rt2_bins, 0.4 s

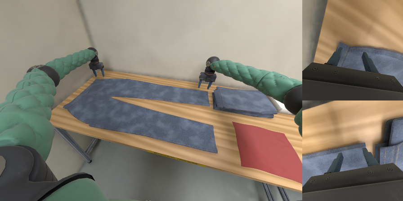R 1020 -108 856, 1 0 -100, 10 -100 0, 61. L 885 827 853, 0 0 -100, 35 -94 0, 61. Base. Head 20 42. Camera 146 35 1415, 69 25 -68, 34 -94 0

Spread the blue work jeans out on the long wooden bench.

0 128 129 126 128 129 128 114 128 130 127 128 128 129 114 128 128 128 128 128
